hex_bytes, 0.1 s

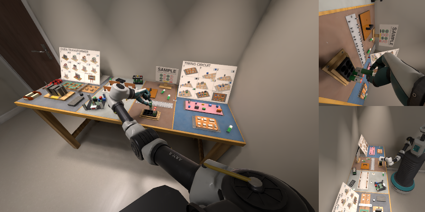R -44 462 537, 76 64 -15, 19 0 98, 5, tips 17 33 124, 15 61 126, 7 45 64, -11 43 57, -21 42 52. Base. Head -30 38. Camera 566, 3 67 74, 100 -4 0

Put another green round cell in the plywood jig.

8087FD808800800800FFF800800800800800800800800800800800800800800800800800800800800
